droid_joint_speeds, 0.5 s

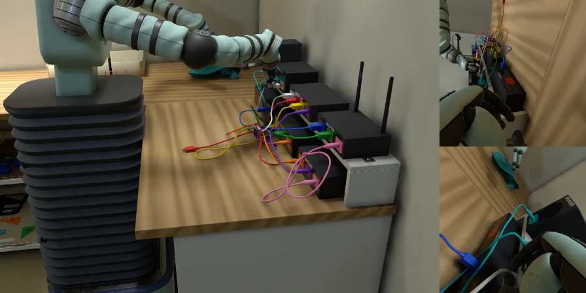R joints 71 34 -63 67 107 -54 -31, 600 -32 118, 19 4 -98, 20 98 8, 0, tips 14 30 90, 16 43 92, 6 38 52. L joints 39 84 -55 100 131 -27 -97, 508 347 118, 61 5 -79, -9 100 0, 8, tips 14 -25 90, 15 -54 92, 6 -37 62. Torso joints 266. Base. Camera 258 -1318 531, 12 90 -43, 99 -14 -2

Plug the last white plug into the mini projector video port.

[0.02, -0.09, 0.04, -0.19, 0.08, -0.05, -0.12, 1.00, 0.001, 0.011, -0.006, 0.003, -0.010, -0.009, 0.000, 0.000, 0.000, 0.02, -0.02, -0.02, -0.02, -0.01, -0.01, 0.02, 0.91, 0.000, 0.000, 0.000, 0.000, 0.000, 0.000, 0.000, 0.000, 0.000, 0.000, 0.000, 0.000, 0.000]
